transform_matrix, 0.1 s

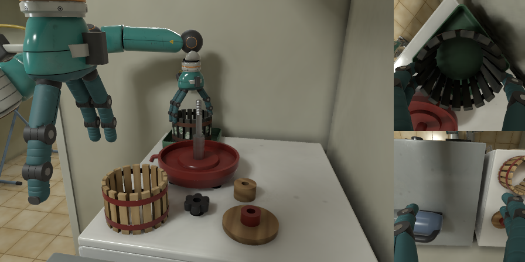R 435 -62 251, 0 0 -100, 0 100 0, 126, tips 0 -75 146, 12 74 147, -12 74 147. L 486 593 99, 0 0 -100, 78 62 0, 126, tips 0 75 145, 12 -69 146, -12 -68 146. Base. Camera 605 -362 394, -10 93 -34, 99 10 0
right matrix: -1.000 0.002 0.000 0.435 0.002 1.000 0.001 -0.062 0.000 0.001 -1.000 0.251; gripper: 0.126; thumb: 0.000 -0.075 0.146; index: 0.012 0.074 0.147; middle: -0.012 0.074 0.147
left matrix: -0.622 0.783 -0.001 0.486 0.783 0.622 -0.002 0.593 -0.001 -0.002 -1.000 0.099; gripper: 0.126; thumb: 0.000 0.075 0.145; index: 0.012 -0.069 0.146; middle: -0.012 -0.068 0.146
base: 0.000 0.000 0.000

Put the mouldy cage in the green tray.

left matrix: -0.622 0.783 0.000 0.486 0.783 0.622 -0.002 0.593 -0.001 -0.001 -1.000 0.094; gripper: 0.112; thumb: 0.000 0.032 0.152; index: 0.012 -0.034 0.149; middle: -0.012 -0.034 0.149
